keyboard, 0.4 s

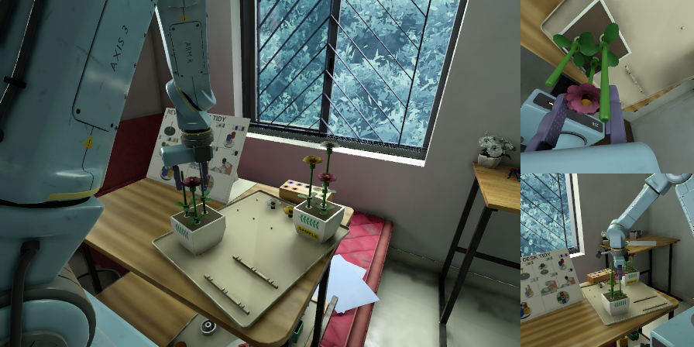R -134 257 557, 2 100 2, 91 -2 42, 47. Camera 1232, 0 40 92, 100 0 0

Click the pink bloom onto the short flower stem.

> f10 x10
